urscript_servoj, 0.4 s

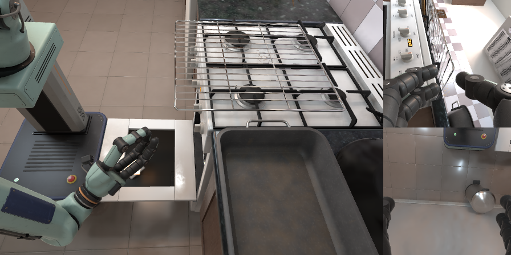R joints -20 12 -1 99 -47 92 -94, 500 -190 1158, 0 0 -100, 0 100 0, 152, tips 0 -92 177, 15 90 178, -15 90 178. L joints 7 76 -33 98 -104 122 -51, 310 590 886, -66 69 31, 21 -23 95, 24, tips 0 24 176, 15 -23 178, -15 -22 178. Torso joints 496. Camera 613 672 1379, -56 7 -82, 4 100 5
servoj([-0.3429, 0.2018, -0.0254, 1.7199, -0.8137, 1.6081, -1.6356]) # right
rq_move(0) # right
set_thumb([0.000, -0.092, 0.177]) # right
set_index([0.015, 0.090, 0.178]) # right
set_middle([-0.015, 0.090, 0.178]) # right
servoj([0.1168, 1.3239, -0.5770, 1.7072, -1.8123, 2.1309, -0.8924]) # left
rq_move(214) # left
set_thumb([0.000, 0.024, 0.176]) # left
set_index([0.015, -0.023, 0.178]) # left
set_middle([-0.015, -0.022, 0.178]) # left
set_torso([0.496])

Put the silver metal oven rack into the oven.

servoj([-0.3432, 0.2018, -0.0253, 1.7178, -0.8144, 1.6105, -1.6369]) # right
servoj([0.1482, 1.2216, -0.6195, 1.8135, -1.8821, 2.0808, -0.8494]) # left
rq_move(213) # left
set_index([0.015, -0.023, 0.179]) # left
